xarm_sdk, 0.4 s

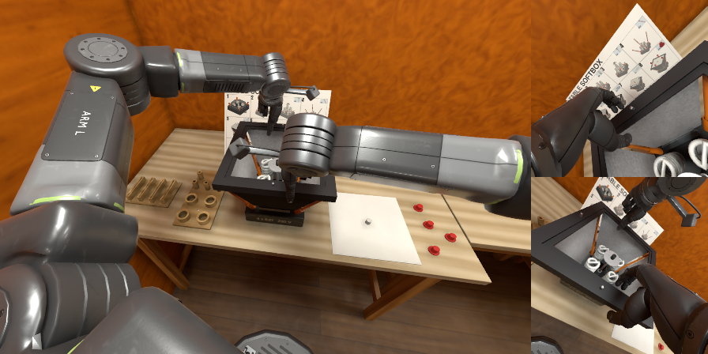R 392 164 1030, 0 -1 -100, 93 37 0, 50, tips 15 14 125, 24 79 125, 6 79 125, -10 41 61, -21 39 56. L 603 336 1029, -6 16 -99, -93 -36 0, 50, tips 15 -14 124, 24 -78 125, 7 -79 125, -10 -41 62, -21 -40 56. Base. Head 30 43. Camera 81 44 1395, 60 37 -71, 50 -86 -2
right.set_servo_cartesian([392.3, 163.9, 1029.6, -179.7, 0.3, 112.0])
right.set_gripper_position(447)
right.move_thumb(14.5, 13.7, 124.6)
right.move_index(23.6, 79.1, 125.4)
right.move_middle(6.4, 79.3, 125.1)
right.move_ring(-9.6, 40.9, 61.2)
right.move_little(-21.4, 38.9, 56.1)
left.set_servo_cartesian([603.4, 336.0, 1029.4, 179.9, 9.9, -68.6])
left.set_gripper_position(443)
left.move_thumb(14.5, -13.9, 124.3)
left.move_index(24.3, -78.4, 125.4)
left.move_middle(6.6, -79.4, 125.1)
left.move_ring(-9.6, -40.6, 61.6)
left.move_little(-21.3, -39.5, 55.6)
base.move(0.0, 0.0, 0.0)
head.move(30.3, 43.4)

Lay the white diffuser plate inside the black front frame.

right.set_servo_cartesian([391.9, 164.1, 1042.4, -179.7, 0.3, 112.0])
right.set_gripper_position(445)
right.move_thumb(14.6, 14.6, 124.6)
right.move_index(23.5, 79.4, 125.4)
right.move_middle(6.4, 79.4, 125.0)
right.move_ring(-9.6, 41.1, 65.3)
right.move_little(-21.1, 38.7, 59.6)
left.set_servo_cartesian([603.5, 335.3, 1043.8, 179.9, 9.9, -68.6])
left.set_gripper_position(447)
left.move_thumb(14.6, -13.1, 124.4)
left.move_index(23.3, -79.3, 125.4)
left.move_middle(6.5, -79.5, 125.1)
left.move_ring(-9.6, -40.5, 65.0)
left.move_little(-20.7, -39.5, 59.4)
base.move(0.2, -0.1, 0.0)
